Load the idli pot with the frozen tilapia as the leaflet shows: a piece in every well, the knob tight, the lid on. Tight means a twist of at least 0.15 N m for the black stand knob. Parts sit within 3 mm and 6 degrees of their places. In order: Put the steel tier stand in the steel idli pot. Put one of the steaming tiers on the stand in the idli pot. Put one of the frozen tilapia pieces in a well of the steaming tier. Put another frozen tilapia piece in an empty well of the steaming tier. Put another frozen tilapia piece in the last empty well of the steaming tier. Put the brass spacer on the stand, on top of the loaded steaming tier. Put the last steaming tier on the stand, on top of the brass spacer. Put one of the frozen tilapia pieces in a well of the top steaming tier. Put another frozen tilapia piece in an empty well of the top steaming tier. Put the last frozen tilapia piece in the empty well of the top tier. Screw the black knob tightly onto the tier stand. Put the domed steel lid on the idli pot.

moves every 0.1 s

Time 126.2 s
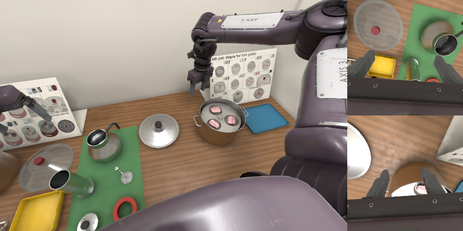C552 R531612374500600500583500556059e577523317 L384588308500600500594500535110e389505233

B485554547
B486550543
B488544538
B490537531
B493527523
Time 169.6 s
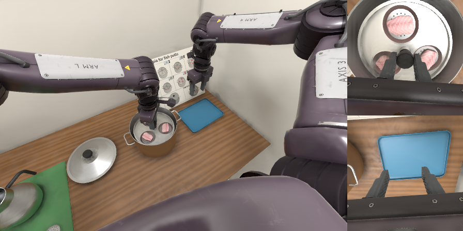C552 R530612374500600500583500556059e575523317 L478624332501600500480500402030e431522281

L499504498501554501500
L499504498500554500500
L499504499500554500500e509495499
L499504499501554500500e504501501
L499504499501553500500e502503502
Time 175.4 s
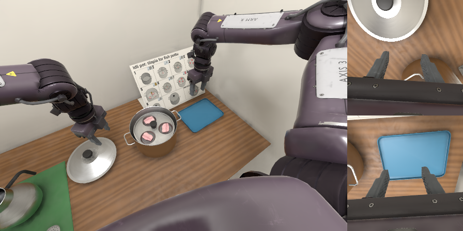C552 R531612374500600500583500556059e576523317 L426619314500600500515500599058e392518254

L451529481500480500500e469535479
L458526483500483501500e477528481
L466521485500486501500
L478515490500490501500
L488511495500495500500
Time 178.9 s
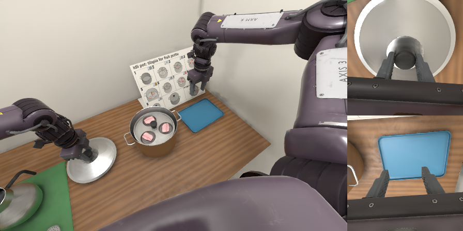C552 R531612374500600500583500556059e576523317 L405643306500600500483500599037e379539245

L501483499
L504469501
L507455501
L513445503
L519443505e511470504
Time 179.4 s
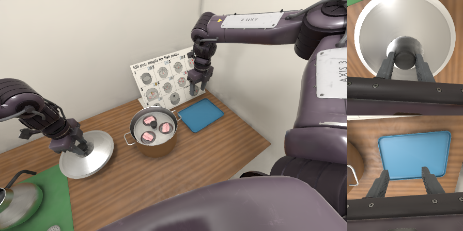C552 R531612374500600500583500556059e576523317 L408624307500600500483500599037e379531242

L524447508e518464510
L529454510e523464514
L539469513e526473523
L550482518e531480531
L556492520e535485535
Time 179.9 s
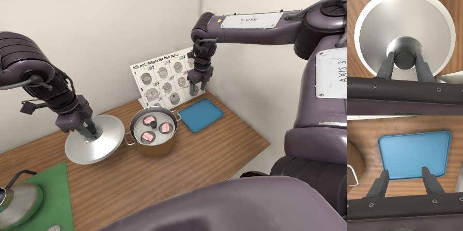C552 R531612374500600500583500556059e576523317 L428604314500600500483500599037e392514251

L557496520e537492536
L558498520e538498536
L557499519
L556499519
L555499519
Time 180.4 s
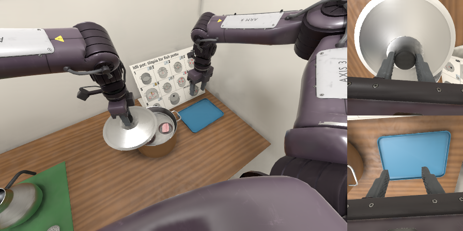C552 R531612374500600500583500556059e576523317 L459603325500600500483500599037e413513269

L548498516
L538499512
L523502507
L510505503
L502503500
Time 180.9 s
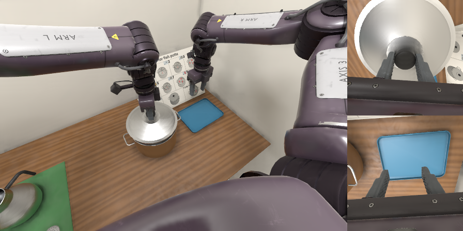C552 R530612374500600500583500556059e575523317 L477605332500600500483500599037e428515277

hold
L500499498
hold
hold
hold
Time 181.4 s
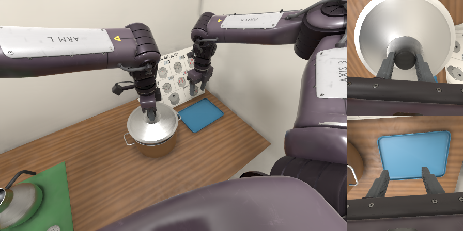C552 R530612374500600500583500556059e576523317 L478605332500600500483500599037e429516277

L498498498
L497498498
hold
hold
hold
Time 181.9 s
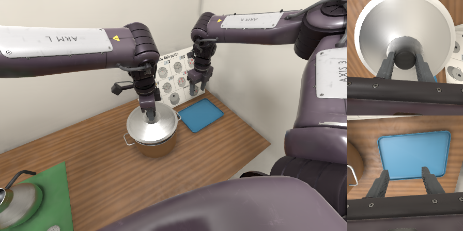C552 R531612374500600500583500556059e576523317 L478605332500600500483500599037e429516277

L500503498
L499507498
L499510498
L499510498
L499509498
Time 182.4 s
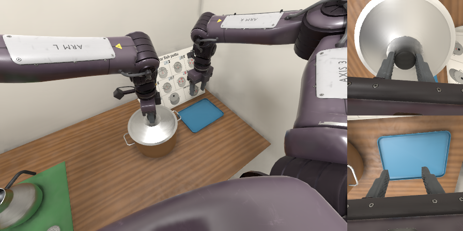C552 R531612374500600500583500556059e576523317 L478610332500600500483500599037e428518278

L499507498
L500503498
hold
hold
L499502498500500500521
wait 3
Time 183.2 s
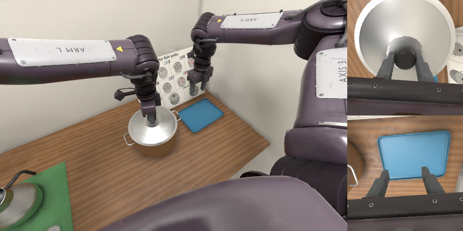C552 R530612374500600500583500556059e575523317 L477611332500600500483500599037e428519279

hold
hold
L500498498
hold
hold
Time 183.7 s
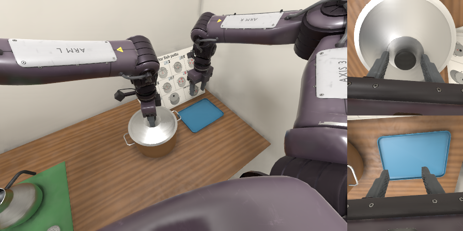C552 R530612374500600500583500556059e576523317 L478612332500600500483500599058e428519279

L499499498
L499498499500500500522
L499494499
L499488498
L499478498
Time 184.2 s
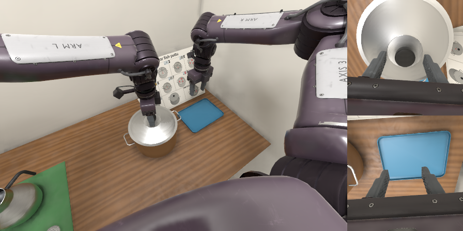C552 R530612374500600500583500556059e576523317 L477609332500600500483500599067e428518278

L500469498
L500463498e510476488
L499462498e512474486
L500467498e510481490
L500474498e509486492
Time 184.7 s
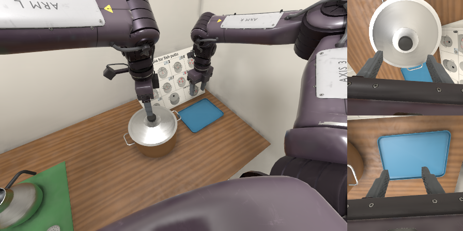C552 R530612374500600500583500556059e575523317 L478589332500600500483500599080e431506272

L499486499e507492495
L498496499
hold
hold
hold
